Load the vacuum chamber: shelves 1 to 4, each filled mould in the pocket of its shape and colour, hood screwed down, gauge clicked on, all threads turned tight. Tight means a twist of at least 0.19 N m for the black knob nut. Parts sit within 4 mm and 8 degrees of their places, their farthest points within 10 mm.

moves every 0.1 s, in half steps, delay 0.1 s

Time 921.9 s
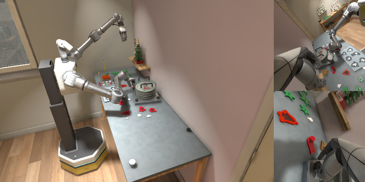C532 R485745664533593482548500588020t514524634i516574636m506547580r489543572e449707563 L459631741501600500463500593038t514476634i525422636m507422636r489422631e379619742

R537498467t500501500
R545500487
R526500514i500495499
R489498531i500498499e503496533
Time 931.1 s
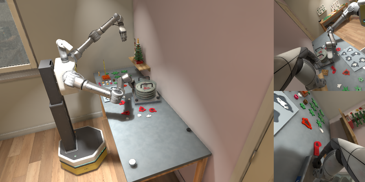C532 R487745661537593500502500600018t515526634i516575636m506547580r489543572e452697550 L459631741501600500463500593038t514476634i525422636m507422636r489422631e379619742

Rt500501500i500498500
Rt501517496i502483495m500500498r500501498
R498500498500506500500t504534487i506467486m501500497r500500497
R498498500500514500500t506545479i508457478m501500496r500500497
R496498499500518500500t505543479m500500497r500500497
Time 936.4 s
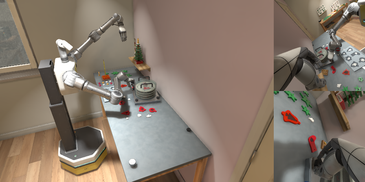C532 R487745660533593482547500588016t515529634i518576635m507547580r490543571e449706559 L458631742501600500463501593038t514476634i525422636m507422636r489422631e379619742

R513502518i498498500
R471498530i499499500
R453496517
R457496493i500499500
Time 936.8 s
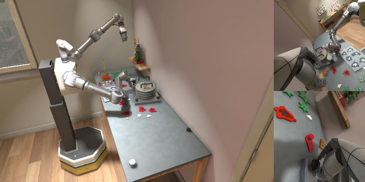C532 R486745663533593482548500588022t514522635i516575635m507547580r489543572e449707562 L460631741501600500463500593038t514476634i525422636m507422636r489422631e379619742

R488496474t501506499e501498478
R528500464t500502500e506486473
R545498481
R545500499
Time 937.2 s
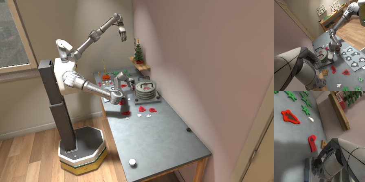C532 R488745660533593482548500588017t515528634i516576636m507547580r489543572e450705558 L458630742501600500463501593038t514476634i525422636m507422636r489422631e379619742

R507500523t500499500
R469498532
R453496515
R457496493t501505499
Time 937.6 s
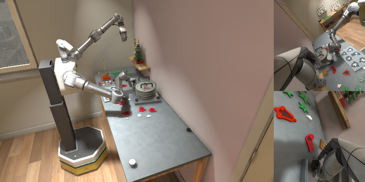C532 R486745663533593482548500588022t514522635i516574636m507547580r489543572e449706562 L459631741501600500463500593038t514476634i525422636m507422636r489422631e379619742

R492496472t501506499
R528498464
R544498478t500501500
R545500499
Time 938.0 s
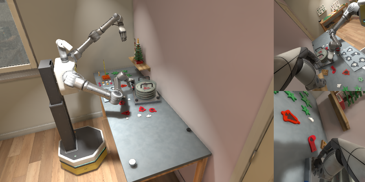C532 R486745660533593483547500588019t515528634i517578636m507547580r489543572e449707559 L458631742501600500463501593038t514476634i525422636m507422636r489422631e379619742

R507502523t500499500
R469498532
R453496515
R458496494t501505500
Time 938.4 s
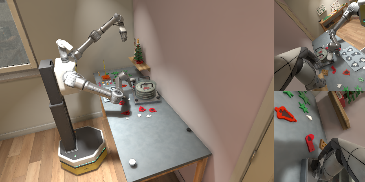C532 R487746663533593482548500588024t514521635i516574636m507547580r489543572e449706562 L460631741501600500463500593038t514476634i525422636m507422636r489422631e379619742

R492496472t501506500e501496478
R528500464t500502500e506486473
R543498480
R545500499
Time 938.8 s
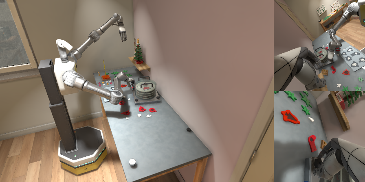C532 R486745660533593483547500588018t515528635i517578636m507547580r489543572e449706559 L458631742501600500463501593038t514476634i525422636m507422636r489422631e379619742

R507500521
R469498532
R463496517t499496500i500503500
R483494495
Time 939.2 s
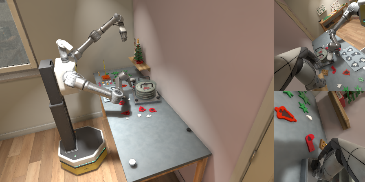C532 R486746663533593482548500588024t514521635i516575636m507547580r489543572e449706562 L459631741501600500463500593038t514476634i525422636m507422636r489422631e379619742

R503494482500492500500t501503499
R504498484500480500500
R502500490500470500500
R499500494500466500500
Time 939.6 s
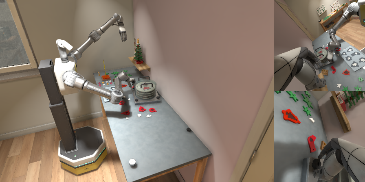C532 R487745662535593485540500592022t514524634i516577636m507547580r489543572e450705559 L459631741501600500463501593038t514476634i525422636m507422636r489422631e379619742

R499498494500466500500
R497498493502466500500
R497498495502466500500
R499498496500466500500
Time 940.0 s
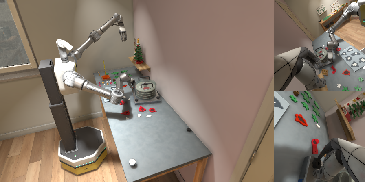C532 R487745661538592494517500599022t514524634i516577636m507547580r489543572e451701553 L459631741501600500463500593038t514476634i525422636m507422636r489422631e379619742

R499498496500474502500
hold
R498498498
hold
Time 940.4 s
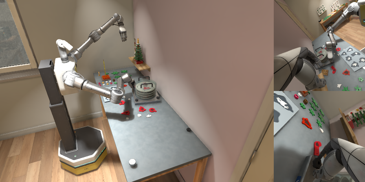C532 R487745661537593499502500600022t514524634i516577636m507547580r489543572e452697550 L459631741501600500463500593038t514476634i525422636m507422636r489422631e379619742

Ri500499500
Rt501504500i500495500
R498498500t501507500i500492500
R498498500500498500500t502510500i500494500
Rt500500499i500497499
Rt501512496i502485495m500500498r500500498
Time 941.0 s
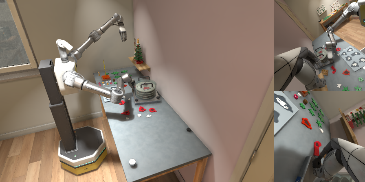C532 R487745661537593499501500600014t515529635i516573636m507547580r489543572e452697550 L459631741501600500463500593038t514476634i525422636m507422636r489422631e379619742

Rt503529489i505469487m500500496r500500497
R498498500500508500500t505542481i508458478r500500497
R498498500502520498500t505541481i508459479m500500497r500500497
R498498500502528498500t505542480m500500497r500500497
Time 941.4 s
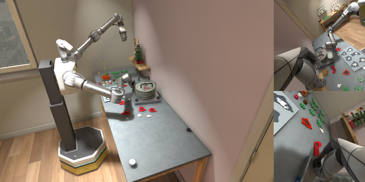C532 R487745661537593499503500600012t515530633i516570635m507547577r489544569e452697550 L459631741501600500463500593038t514476634i525422636m507422636r489422631e379619742

R498498500500530500500t505542480m500500497r500500497e495518521
R498498500500532500500t505542480m500500497r500500497
R498498500500532500500t505542480m500500497r500501497
R498498500500532500500t505542480m500500497r500501497
